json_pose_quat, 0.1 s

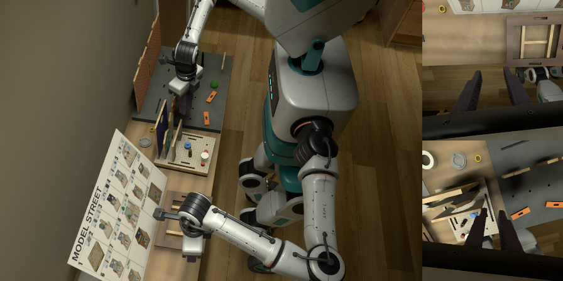R 411 -78 144, 1 1 -100, -54 -84 -1, 24. L 360 440 158, 0 0 -100, 0 -100 0, 45. Base. Camera 360 806 1207, -3 -57 -82, -100 -3 6
{"right": {"position": [0.411, -0.078, 0.144], "rotation": [0.004, -0.959, 0.283, -0.002], "gripper": 0.024}, "left": {"position": [0.360, 0.440, 0.158], "rotation": [0.001, -1.000, 0.002, -0.001], "gripper": 0.045}, "base": [0.000, 0.000, 0.000]}

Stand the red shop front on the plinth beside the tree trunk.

{"right": {"position": [0.418, -0.090, 0.143], "rotation": [0.003, -0.934, 0.357, -0.002]}}
